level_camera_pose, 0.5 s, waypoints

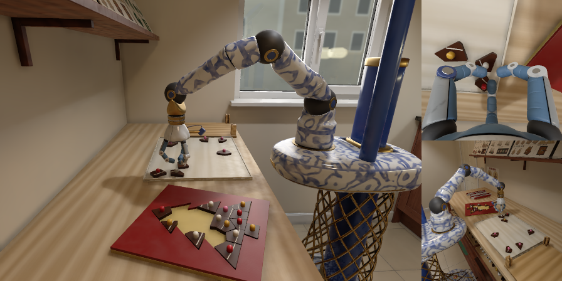R -114 372 845, 1 100 -1, -34 -1 -94, 20, tips 0 -18 132, 16 9 132, -15 9 132. Base. Camera 435, 1 32 95, 100 -2 0
R472593461501600499466499406020t500500500i500500500m500500500 B500500500

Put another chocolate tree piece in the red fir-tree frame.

R470596464501600499474499403020
